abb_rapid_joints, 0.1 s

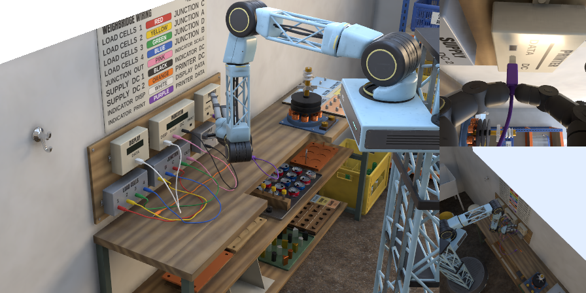R joints 37 81 8 106 41 -102 0, 556 -504 1021, 24 -97 3, -3 3 100, 4, tips 0 -16 160, 30 93 177, 0 12 162, -30 93 177. Torso joints 798. Base. Camera 536 1766 2041, 1 -89 -45, -100 -1 1
MoveAbsJ [36.6,81.4,7.7,105.8,40.8,-102.3,-0.1], vmax, fine, tool0;
g_MoveTo 4.5;
Set_thumb [0.0,-15.8,159.5];
Set_index [30.3,93.1,176.8];
Set_middle [0.0,12.0,162.0];
Set_ring [-30.3,92.8,176.9];
Set_torso [797.9];
Set_base [0.0,0.0,0.0];

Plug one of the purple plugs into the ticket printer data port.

MoveAbsJ [36.9,80.3,6.6,107.2,37.5,-100.2,0.8], vmax, fine, tool0;
g_MoveTo 0.0;
Set_thumb [0.0,-4.8,152.6];
Set_index [30.3,94.1,175.8];
Set_middle [0.0,-5.0,151.8];
Set_ring [-30.3,94.8,175.9];
